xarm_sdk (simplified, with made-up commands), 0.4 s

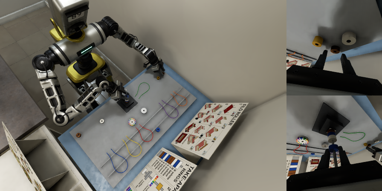R 410 27 125, 44 43 -79, -70 71 0, 27. L 423 399 43, 54 31 -79, -50 87 0, 42. Base. Camera 734 -232 984, -26 35 -90, 72 69 6
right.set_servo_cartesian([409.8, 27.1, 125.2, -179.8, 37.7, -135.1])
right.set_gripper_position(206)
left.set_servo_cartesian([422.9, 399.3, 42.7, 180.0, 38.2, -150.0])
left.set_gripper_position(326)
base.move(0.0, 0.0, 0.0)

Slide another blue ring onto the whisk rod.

right.set_servo_cartesian([409.9, 27.3, 104.7, -179.8, 37.7, -135.1])
right.set_gripper_position(1)
left.set_servo_cartesian([425.8, 401.2, 29.6, 180.0, 38.4, -150.0])
base.move(-0.2, 0.0, 0.0)
